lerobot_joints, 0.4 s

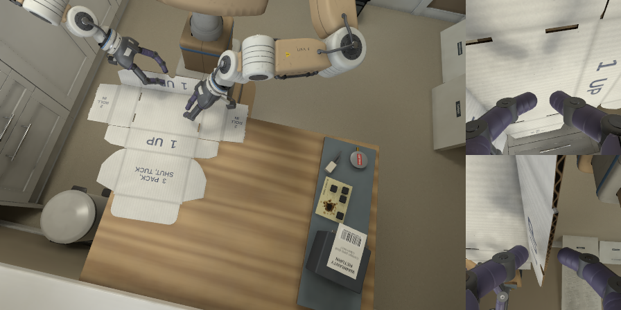R joints 69 44 -83 122 -51 -3 -24, 297 -71 891, -4 67 -74, -100 -6 0, 26, tips 0 -22 146, 0 21 147. L joints 66 29 -71 107 -64 -19 -25, 397 40 886, 19 -56 -81, 98 7 18, 11, tips 0 14 146, 0 -13 147. Torso joints 493. Base. Camera 703 215 1547, -28 -2 -96, -21 98 5
{"right_j1.pos": 68.9, "right_j2.pos": 44.2, "right_j3.pos": -82.7, "right_j4.pos": 122.3, "right_j5.pos": -51.1, "right_j6.pos": -3.1, "right_j7.pos": -24.3, "right_grip.pos": 21, "right_thumb_x.pos": 0.0, "right_thumb_y.pos": -21.8, "right_thumb_z.pos": 146.3, "right_index_x.pos": 0.0, "right_index_y.pos": 20.8, "right_index_z.pos": 146.8, "left_j1.pos": 66.1, "left_j2.pos": 28.8, "left_j3.pos": -71.3, "left_j4.pos": 107.0, "left_j5.pos": -63.9, "left_j6.pos": -18.8, "left_j7.pos": -25.5, "left_grip.pos": 8, "left_thumb_x.pos": 0.0, "left_thumb_y.pos": 13.9, "left_thumb_z.pos": 145.9, "left_index_x.pos": 0.0, "left_index_y.pos": -13.4, "left_index_z.pos": 146.8, "t1.pos": 492.6, "forward.pos": 0.0, "left.pos": 0.0, "turn_left.pos": 0.0}

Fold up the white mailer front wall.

{"right_j1.pos": 67.4, "right_j2.pos": 41.9, "right_j3.pos": -83.5, "right_j4.pos": 118.8, "right_j5.pos": -50.1, "right_j6.pos": -3.9, "right_j7.pos": -26.6, "right_grip.pos": 8, "right_thumb_x.pos": 0.0, "right_thumb_y.pos": -12.2, "right_thumb_z.pos": 146.4, "right_index_x.pos": 0.0, "right_index_y.pos": 12.4, "right_index_z.pos": 146.8, "left_j1.pos": 66.1, "left_j2.pos": 28.8, "left_j3.pos": -71.3, "left_j4.pos": 107.0, "left_j5.pos": -63.9, "left_j6.pos": -18.8, "left_j7.pos": -25.5, "left_grip.pos": 9, "left_thumb_x.pos": 0.0, "left_thumb_y.pos": 13.4, "left_thumb_z.pos": 146.1, "left_index_x.pos": 0.0, "left_index_y.pos": -13.2, "left_index_z.pos": 146.7, "t1.pos": 492.7, "forward.pos": 0.0, "left.pos": 0.0, "turn_left.pos": 0.0}
